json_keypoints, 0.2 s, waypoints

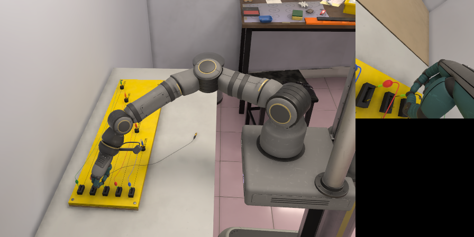R 623 132 76, 19 -9 -98, 42 91 0, 0, tips 14 29 91, 16 45 92, 6 38 53. Base. Camera 270 851 935, 10 -77 -63, -99 -10 -4
{"arm": {"points": [600.5, 142.3, 193.2, 619.0, 122.6, 75.9, 627.5, 140.7, 75.9], "thumb": [14.1, 28.7, 90.7], "index": [15.9, 45.2, 92.4], "middle": [5.8, 37.6, 53.2]}, "base": [0.0, 0.0, 0.000]}

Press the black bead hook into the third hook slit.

{"arm": {"points": [599.6, 141.1, 183.8, 618.7, 121.5, 66.6, 627.1, 139.7, 66.6], "thumb": [16.5, 45.8, 81.1], "index": [18.8, 29.7, 80.6], "middle": [5.8, 36.6, 54.4]}, "base": [0.9, 0.1, 0.000]}
